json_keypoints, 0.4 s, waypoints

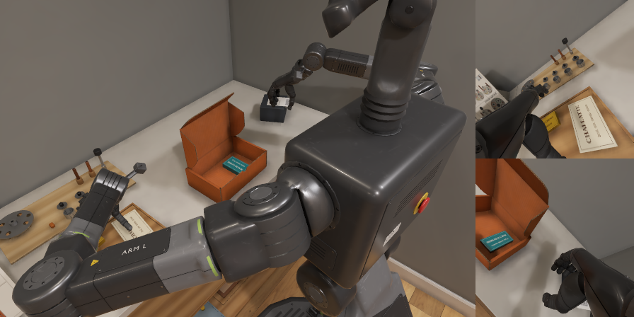R 503 -345 1017, -1 -2 -100, 94 35 -2, 47, tips 15 16 124, 21 77 126, 4 78 126, -12 79 122, -27 81 109. L 522 347 927, -1 0 -100, -97 -23 1, 96, tips 15 36 106, 21 -130 107, 4 -130 108, -13 -131 104, -30 -124 85. Base. Camera -191 443 1639, 59 -48 -64, -66 -75 -5
{"right": {"points": [504.3, -342.3, 1136.7, 471.6, -356.2, 1017.3, 534.4, -333.1, 1016.1], "thumb": [15.4, 15.8, 124.5], "index": [20.8, 77.3, 125.8], "middle": [4.0, 78.2, 125.5], "ring": [-12.3, 78.5, 121.5], "little": [-27.2, 80.7, 109.4]}, "left": {"points": [522.5, 347.0, 1047.4, 465.1, 334.0, 927.7, 578.0, 360.7, 927.0], "thumb": [14.8, 36.5, 106.3], "index": [21.0, -129.6, 106.6], "middle": [3.8, -130.0, 107.8], "ring": [-12.9, -130.8, 104.2], "little": [-30.2, -123.5, 85.3]}, "base": [0.0, 0.0, 0.000]}

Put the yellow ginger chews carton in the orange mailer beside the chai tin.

{"right": {"points": [504.3, -342.6, 1136.5, 471.4, -356.6, 1017.1, 534.5, -333.4, 1016.0], "thumb": [15.5, 15.5, 124.5], "index": [20.7, 77.4, 125.8], "middle": [4.0, 78.1, 126.0], "ring": [-12.3, 78.3, 121.5], "little": [-27.2, 80.6, 109.4]}, "left": {"points": [554.3, 429.6, 1033.9, 497.4, 416.7, 914.0, 610.3, 443.6, 913.7], "thumb": [14.6, 36.5, 106.5], "middle": [3.8, -130.0, 107.7], "ring": [-12.8, -130.6, 105.0], "little": [-30.8, -125.2, 82.9]}, "base": [0.0, -0.2, 0.000]}
